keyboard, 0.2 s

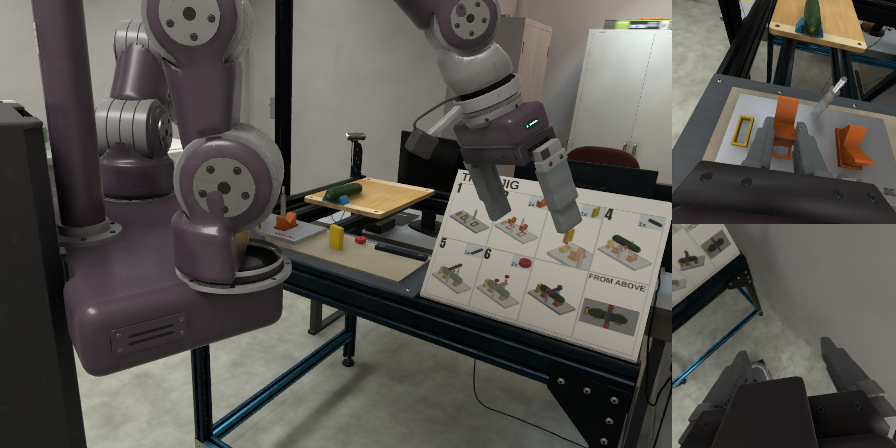R 227 151 538, 47 88 2, 38 -18 -91, 94. L -229 391 1410, 43 64 64, 83 1 -56, 27. Base. Camera 477, 1 31 95, 100 -4 0

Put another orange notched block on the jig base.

L> f1 s1 x27
